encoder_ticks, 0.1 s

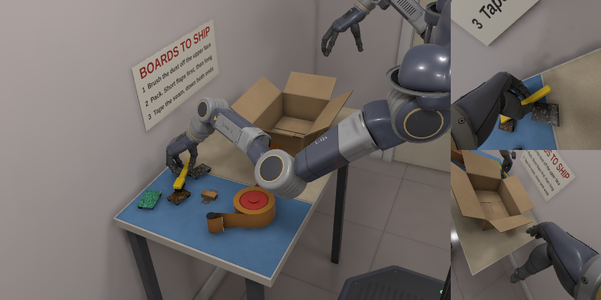R joints 85 64 -51 100 86 -98 -30, 402 -395 216, 0 0 -100, 82 57 0, 96, tips 15 -12 123, 21 106 124, 4 106 125, -13 107 122, -28 104 102. L joints 19 60 -61 55 22 -67 47, 691 182 36, 0 1 -100, -96 -28 0, 11, tips 15 -32 124, 21 -59 125, 4 -59 125, -12 -58 122, -28 -55 109. Torso joints 555. Base. Camera 15 971 788, 46 -69 -57, -86 -50 -9
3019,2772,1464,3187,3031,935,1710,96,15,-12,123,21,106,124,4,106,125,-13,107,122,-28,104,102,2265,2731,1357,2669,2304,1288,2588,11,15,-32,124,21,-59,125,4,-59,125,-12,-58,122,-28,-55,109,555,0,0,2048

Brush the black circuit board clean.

3019,2772,1464,3187,3032,935,1710,96,15,-12,123,21,106,124,4,106,125,-13,107,122,-28,104,102,2266,2731,1357,2669,2305,1287,2588,0,17,-47,120,20,-49,123,4,-56,124,-12,-56,121,-28,-55,109,555,0,0,2048
